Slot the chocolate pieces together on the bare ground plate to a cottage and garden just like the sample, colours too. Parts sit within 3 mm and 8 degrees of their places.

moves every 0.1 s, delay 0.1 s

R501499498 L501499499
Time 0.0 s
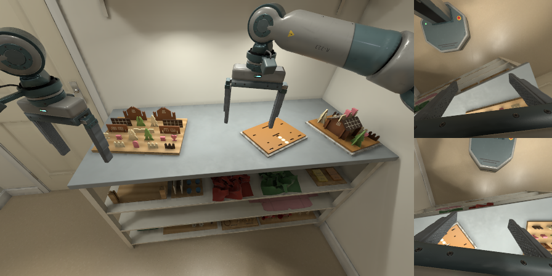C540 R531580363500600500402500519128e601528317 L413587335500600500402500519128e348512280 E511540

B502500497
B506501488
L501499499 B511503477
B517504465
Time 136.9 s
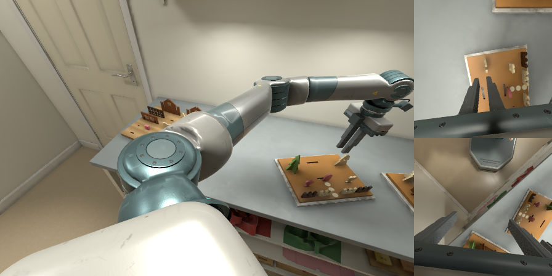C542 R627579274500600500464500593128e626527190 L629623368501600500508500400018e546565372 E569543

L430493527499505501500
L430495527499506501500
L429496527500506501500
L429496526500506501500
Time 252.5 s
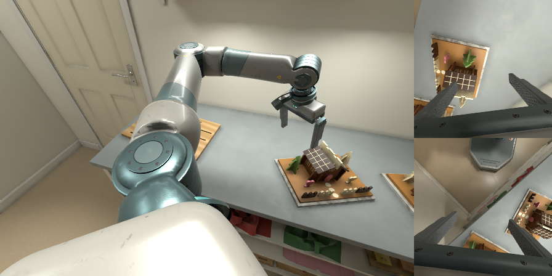C542 R628579274500600500464500593128e626527190 L582610373531594510453506588128e481549395 E569543

L436507520496476502500
L437507519496476501500
L439506519496476501500
L440507518495476501500
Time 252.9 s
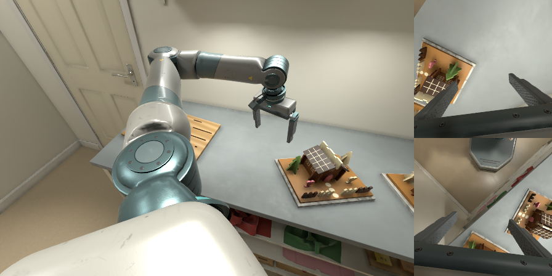C542 R628579274500600500464500593128e627527190 L561612380527595513431510572128e461552393 E569543

L441506518495476502500
L442506517496475502500
L443506517496475501500
L443506517496475501500e454507479
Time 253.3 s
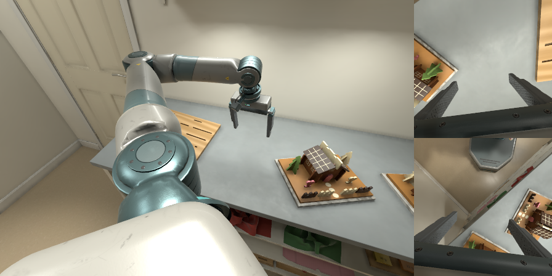C542 R628579274500600500464500593128e627527190 L542615386522596514414512549128e443553388 E569543

Re500502503 L443506517496476501500e455509478
L444506516496476501500
L445506516495476501500
L444506516495476501500
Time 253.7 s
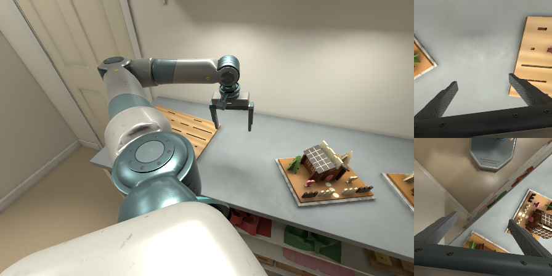C542 R628578274500600500464500593128e627527190 L524617392517597515404513523128e427556381 E569543

L444506516495475502500e464505475
L443506517496475502500e465505474
L443506517496475501500e468507473
L442506517496476501500
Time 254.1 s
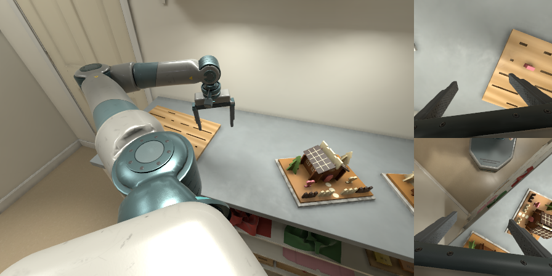C542 R628579274500600500464500593128e627527190 L506619398512598514401513495128e414557372 E569543

L442506516496476501500
L441506516496476501500
L440506517496476501500e476503474
L439506518496476501500e478503475
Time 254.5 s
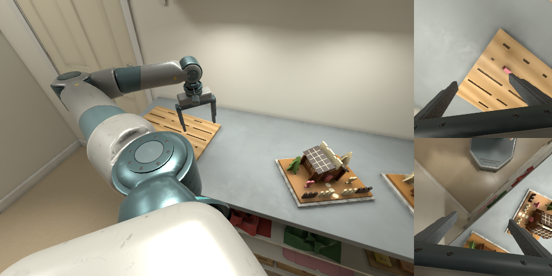C542 R628579274500600500464500593128e627528190 L487623404508599511406511467128e404559362 E569543

L437507518496475502500e481503477
L435507519496475502500e481501477
L433507519496476501500e483500478
L431507520496477501500e486501481
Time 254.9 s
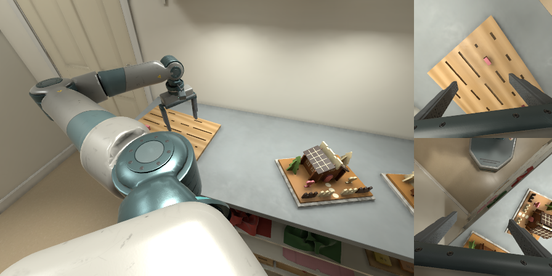C542 R628579274500600500464500593128e627528190 L467625410504600508419508442128e396560354 E569543

L431507520496478501500e488500483
L431508520497479501500e490501485
L431509520497480501500e493502489
L434510519498482501500e495502492
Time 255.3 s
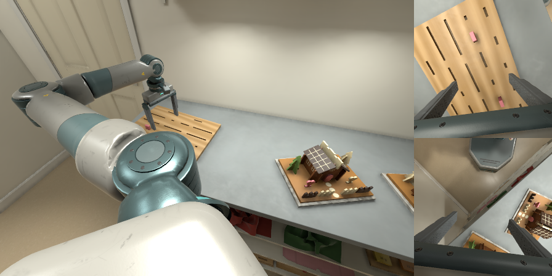C542 R628578274500600500464500593128e627527190 L444627417502600503436504423128e392560347 E569543

L439512518498485502500e498503496
L449514515499488502500
L463516511499492501500
L477515506
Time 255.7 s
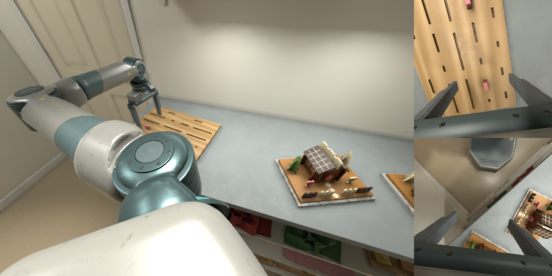C542 R629579274500600500464500593128e627528190 L424632424501600500452501412128e390561345 E569543

hold
L495504500
hold
hold
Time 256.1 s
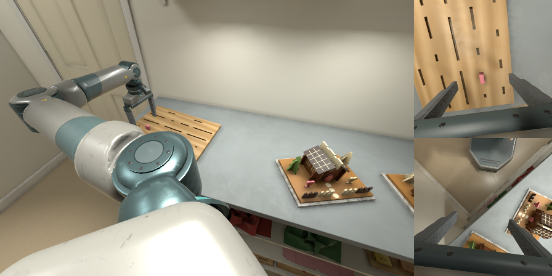C542 R629579274500600500464500593128e627528190 L419636425500600500455500411128e391562345 E569543

hold
L500505500501499501460
L501511501501499501460
L501518501501500500460
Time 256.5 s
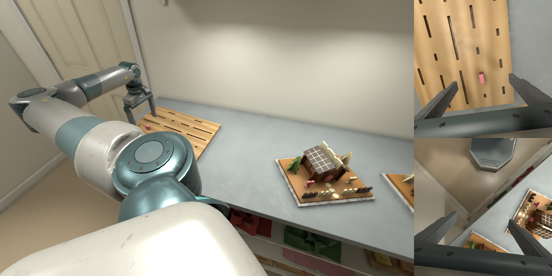C542 R629579274500600500464500593128e627528190 L418637426500600500456500410128e391562345 E569543

L500521500e503513503
L499519499
L499514499500500500460
L500508499501500500460
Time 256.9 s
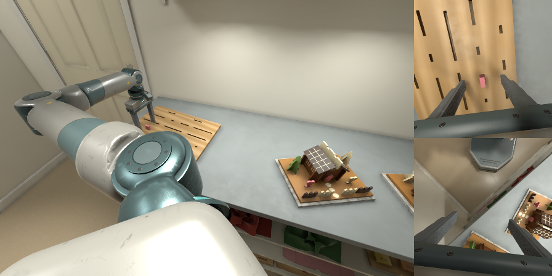C542 R628579274500600500464500593128e627528190 L419643426500600501455500411088e391565345 E569543

L500503499500500500460
L500500498500500500469
hold
hold
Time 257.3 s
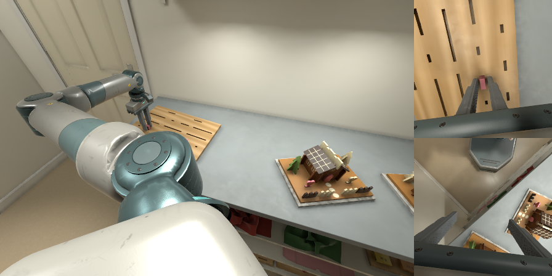C542 R629579274500600500464500593128e627528190 L419645426500600501455500411024e391566346 E569543

L499499499
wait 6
L500498498
hold
hold
hold
L500499499500500500483
hold
hold
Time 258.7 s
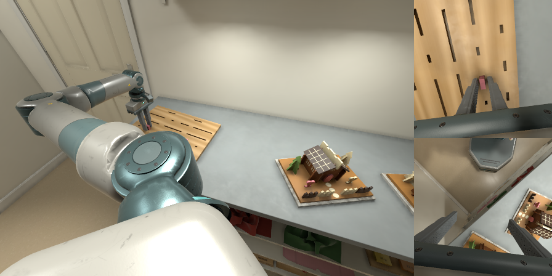C542 R629579274500600500464500593128e627528190 L419645426500600500455500411012e391566346 E569543

hold
L499497499
L499491499501500500496
L500484499
L507474496500499500500
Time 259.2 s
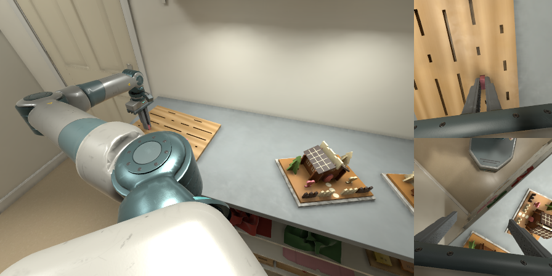C542 R629579274500600500464500593128e627528190 L419643426500600501455501411011e391565346 E569543

L517467493e500488502
L535468487500498500500e502490505
L551473482500497500500e504494507
L562479478500497500500e507496511
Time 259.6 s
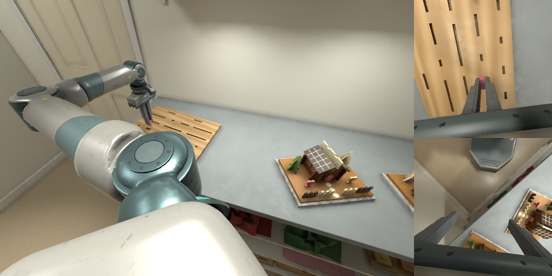C542 R629578274500600500464500593128e627528190 L426634424499600501457501410011e391562345 E569543

L567484477500496499500e510497515
L569486476499496499500e513498519
L569487476499495499500e517497524
L569487475499494499500e521499527
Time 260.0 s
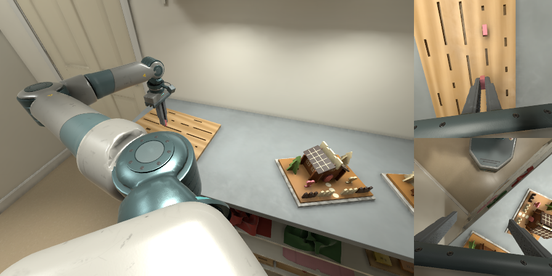C542 R628579274500600500464500593128e627528190 L448629417499600501461501408011e393560349 E569543

L569488475500494500500e524497530
L570487475500494499500e529498533
L569488476500494499500e532497535
L569487476499494499500e535498536
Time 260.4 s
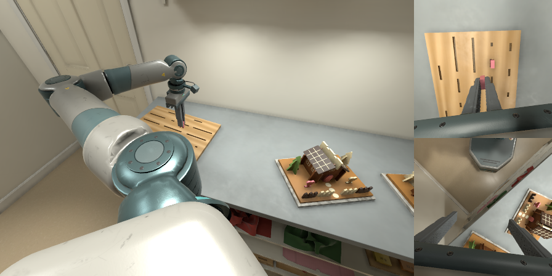C542 R628579274500600500464500593128e627528190 L470626409499600501467501406011e400560358 E569543

L569488476499493499500e540495538
L570487476500493499500e546496539
L569487475500493500500
L569487475500493500500
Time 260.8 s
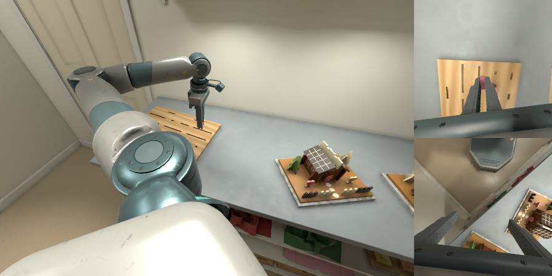C542 R628579274500600500464500593128e627528190 L493622402499600501475500403011e412558370 E569543

L569487475500493500500
L569488475500493499500
L569488476500493499500
L569488476500493499500
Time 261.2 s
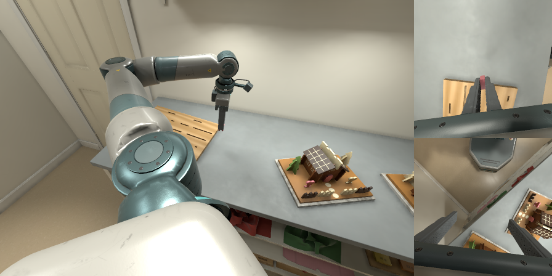C542 R628579274500600500464500593128e627528190 L516618394499600501483501402011e430556382 E569543

L569487476500493499500
L569487476500493499500
L569487475500493499500
L569487475500493499500
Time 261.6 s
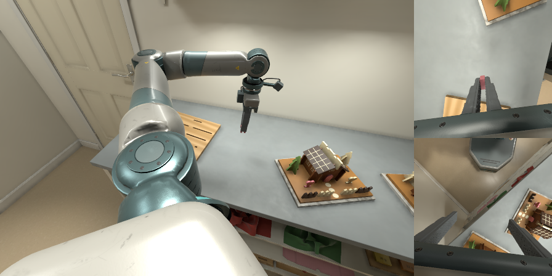C542 R628579274500600500464500593128e627528190 L539614387499600501491500400011e452553391 E569543

L570487475500493499500e575489509
L569487476500494499500e577487504
L569487476500494500500
L569487476500494500500
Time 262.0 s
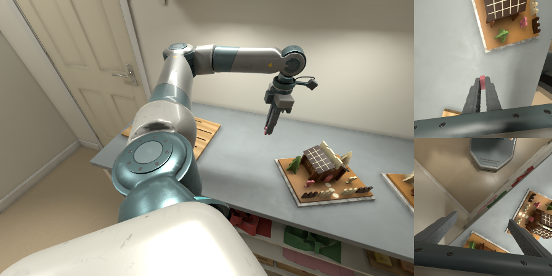C542 R628578274500600500464500593128e627527190 L562610380499600500498500400011e476549395 E569543

L569487476500494499500
L569487475500495499500
L569487475500495499500
L569489475501495499500
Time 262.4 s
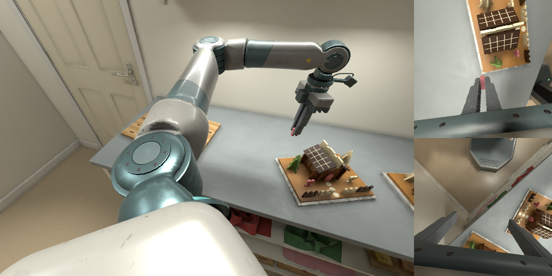C542 R628577274500600500464500593128e626527190 L584605372499600499505499400011e499544393 E569543

L568491476501496499500
L561498478501497499500
L550504482
L532511488500498499500
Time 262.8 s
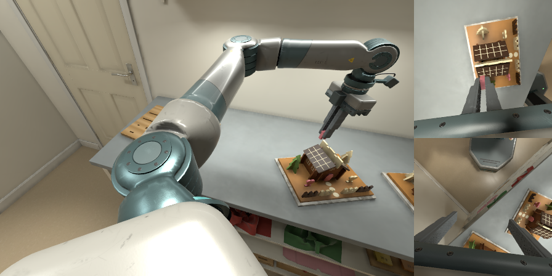C542 R628578274500600500464500593128e626527190 L606603365499600500509500400011e522542386 E569543

L516513493
L505510497
hold
hold
